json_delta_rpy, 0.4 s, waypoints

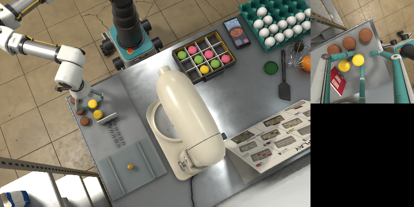R 495 -390 29, 0 0 -100, -55 84 0, 57, tips 0 -35 199, 30 17 199, -30 17 200. Base. Camera 966 -275 1189, -26 11 -96, 48 87 -3

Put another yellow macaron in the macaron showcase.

{"arm": {"position": {"x": 0.3, "y": 0.4, "z": -0.2}, "grip": 0.24, "thumb": {"thumb_x": 0.0, "thumb_y": 6.7, "thumb_z": 0.0}, "index": {"index_x": -5.7, "index_y": -2.9, "index_z": 0.0}, "middle": {"middle_x": 6.0, "middle_y": -3.6, "middle_z": 0.0}}, "base": {"forward": 0.0, "left": 0.4, "turn_left": 0.0}}
